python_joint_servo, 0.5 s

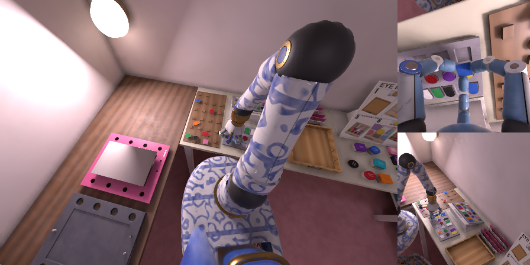R joints 22 20 11 141 -11 19 -28, 347 -57 32, 1 0 -100, 89 45 1, 26, tips 0 -24 133, 18 10 133, -15 9 133. Torso joints 474. Base. Camera 5 145 720, 49 -4 -87, -9 -100 0
arm.servo_j([0.383, 0.357, 0.196, 2.460, -0.193, 0.326, -0.487])
arm.gripper.move(0.026)
arm.move_thumb(0.000, -0.024, 0.133)
arm.move_index(0.018, 0.010, 0.133)
arm.move_middle(-0.015, 0.009, 0.133)
torso.move(0.474)
base.move(0.000, 0.000, 0.000)

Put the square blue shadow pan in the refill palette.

arm.servo_j([0.733, 0.355, 0.181, 2.500, -0.202, 0.299, -0.794])
arm.gripper.move(0.011)
arm.move_thumb(0.000, -0.017, 0.129)
arm.move_index(0.012, 0.004, 0.128)
arm.move_middle(-0.009, 0.005, 0.129)
base.move(0.000, 0.000, 0.001)
